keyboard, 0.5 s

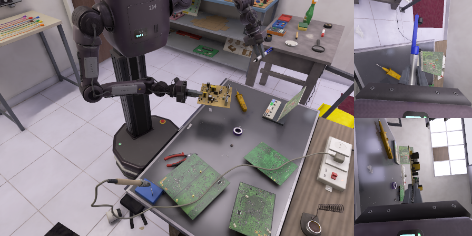R 117 712 906, 97 -2 -24, -2 -100 1, 2. L 451 603 1104, 44 85 -30, 59 -52 -62, 18. Base. Camera 847, 0 70 72, 100 0 0

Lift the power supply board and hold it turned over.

R> a1 r1 w1 x2 L> a1 r1 w2 x18 B 44 -1 0.1
